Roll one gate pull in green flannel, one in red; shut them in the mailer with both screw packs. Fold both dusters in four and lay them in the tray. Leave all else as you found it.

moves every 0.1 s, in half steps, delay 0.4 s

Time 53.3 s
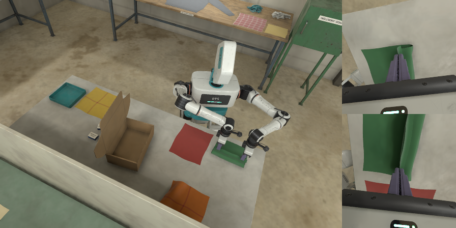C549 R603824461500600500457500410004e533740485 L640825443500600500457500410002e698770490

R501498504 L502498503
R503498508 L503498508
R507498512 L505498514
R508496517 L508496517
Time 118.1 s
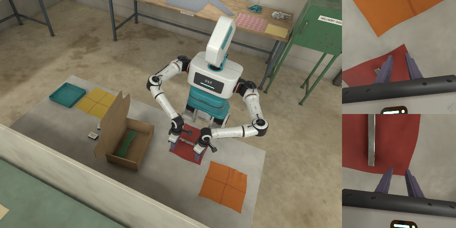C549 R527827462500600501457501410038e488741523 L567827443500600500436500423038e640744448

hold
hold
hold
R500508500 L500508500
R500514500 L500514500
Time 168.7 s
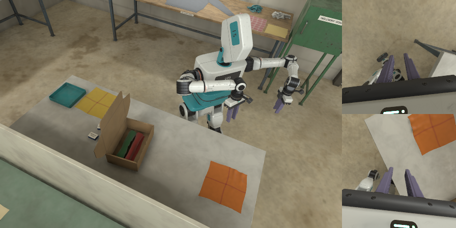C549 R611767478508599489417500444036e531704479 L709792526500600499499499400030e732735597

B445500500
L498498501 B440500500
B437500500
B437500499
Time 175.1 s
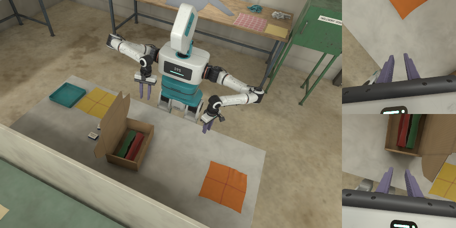C549 R474761512497599487403500524036e422700573 L575787471500600500425500434030e644730500

Re500494500
hold
R500498500
hold
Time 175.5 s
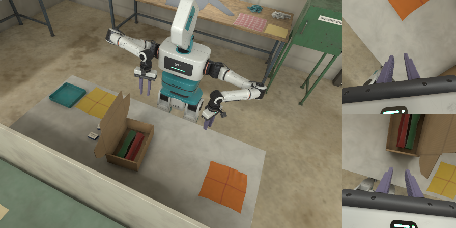C549 R474754512497599486403500524036e422692573 L575779471500600500425500434030e644722500

hold
B499500508
B499500524
R503500500 B500500538
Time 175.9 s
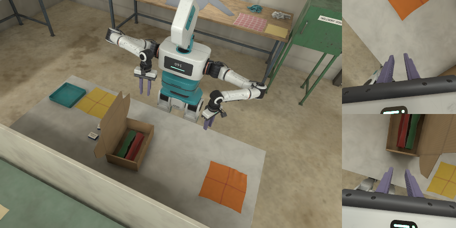C549 R474754512497599487403500524036e422692573 L575780471500600500425500434030e644722500

L503500500 B501500541
B500500531
hold
hold
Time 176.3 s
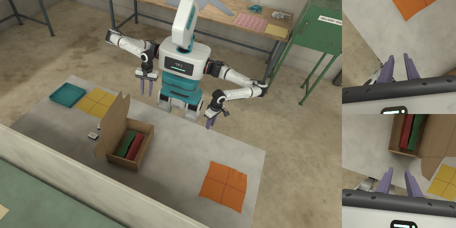C549 R478754510498599486402500520036e423692569 L581779473500600500428500431030e646722504

hold
R499500498
hold
L500500500
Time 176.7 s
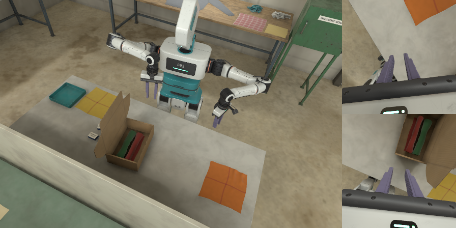C549 R485754505498599486401500512036e426692559 L590779476500600500433500426030e654723514

hold
hold
R498500501500500500540
R487498510500502500540
R474494519500504500540
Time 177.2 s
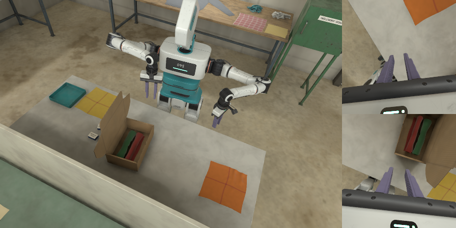C549 R484754505498599486401500513036e425692559 L589779476500600500433500426030e654722513

R459492531500504500540
R446492538500506500540
R435492539500508500529
R429492539500508500500
R429494536501508502500
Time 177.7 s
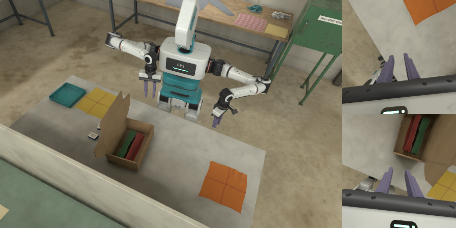C549 R480754508498599486401500514046e421693564 L589779476500600500433500426030e654722513

R430496533501508502500e472522559
R432498529501510502500
R433500528501510502500
R435500524501508502500
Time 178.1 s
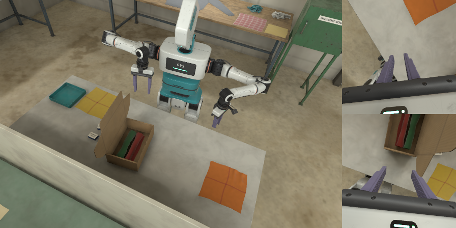C549 R468752515498599486402501519076e414697574 L589779476500600500433500426030e654722513

R436502521500506500500
R432506516500506500500
R428514512501504502500
R425522504501504502500
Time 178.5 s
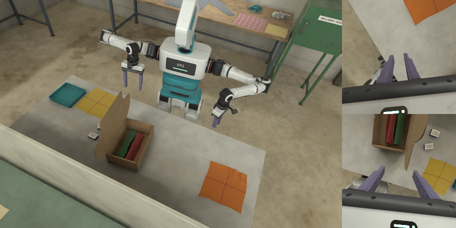C549 R451752523497599486404500526086e407705589 L589779476500600500433500426030e654722513

R422528496501504502500
R420534490501504502500
R421540485
R424544480498504501500
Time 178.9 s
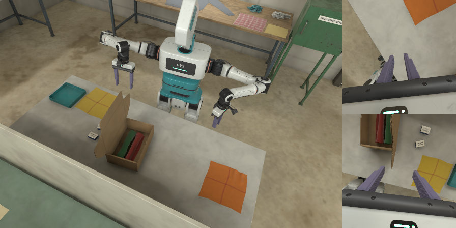C549 R438753526496599486404501530086e404711596 L589779476500600500433500426030e654722513

R426548476498504501500e499508506
R433550471498504501500e499504496
R439548466498504501500
R449550463500504503500
